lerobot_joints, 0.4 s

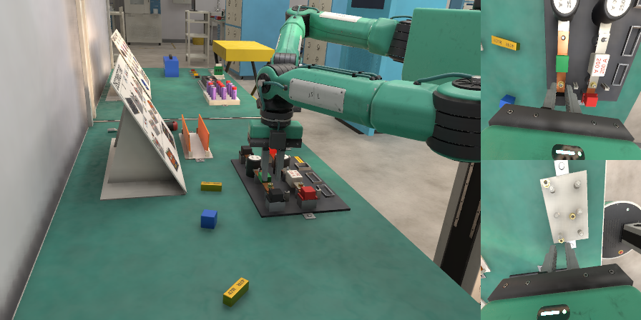R joints 100 55 -114 123 -94 74 -24, 470 -250 848, 0 0 -100, -100 -2 0, 18. L joints 84 28 -89 95 84 -88 149, 601 90 868, 1 0 -100, -99 13 -1, 18. Torso joints 570. Base. Camera 863 861 1229, -22 -90 -38, -97 22 4
{"right_j1.pos": 99.7, "right_j2.pos": 55.3, "right_j3.pos": -113.7, "right_j4.pos": 123.1, "right_j5.pos": -94.1, "right_j6.pos": 74.0, "right_j7.pos": -24.0, "right_grip.pos": 16, "left_j1.pos": 83.8, "left_j2.pos": 28.2, "left_j3.pos": -89.1, "left_j4.pos": 94.7, "left_j5.pos": 83.8, "left_j6.pos": -88.4, "left_j7.pos": 148.9, "left_grip.pos": 17, "t1.pos": 569.6, "forward.pos": 0.0, "left.pos": 0.0, "turn_left.pos": 0.0}

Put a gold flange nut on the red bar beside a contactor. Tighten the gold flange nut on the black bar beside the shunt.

{"right_j1.pos": 99.4, "right_j2.pos": 55.1, "right_j3.pos": -113.8, "right_j4.pos": 123.1, "right_j5.pos": -94.4, "right_j6.pos": 73.8, "right_j7.pos": -24.2, "right_grip.pos": 16, "left_j1.pos": 83.4, "left_j2.pos": 28.3, "left_j3.pos": -88.9, "left_j4.pos": 94.7, "left_j5.pos": 83.7, "left_j6.pos": -88.0, "left_j7.pos": 150.2, "left_grip.pos": 17, "t1.pos": 569.5, "forward.pos": 0.1, "left.pos": 0.0, "turn_left.pos": 0.0}
